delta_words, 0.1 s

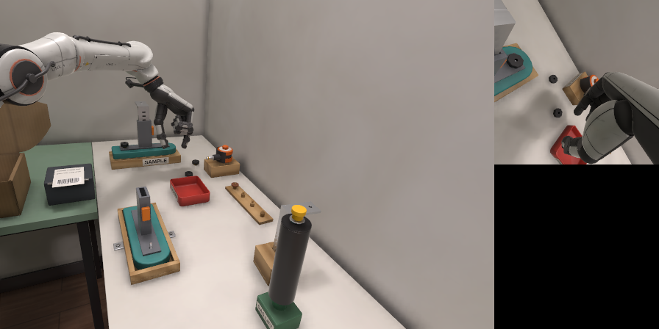R -219 359 938, 9 93 -34, 77 15 62, 30, tips 22 31 176, 21 103 178, 9 61 105, -14 57 94, -30 55 85. Base. Camera 494, 4 40 91, 99 -10 0

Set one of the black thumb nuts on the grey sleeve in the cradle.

R right 5 down 14 away 39 tipaway 1 ccw 13 tipright 4 open 1t500500500i500499500m500500500r500501499l500500500 B500500500
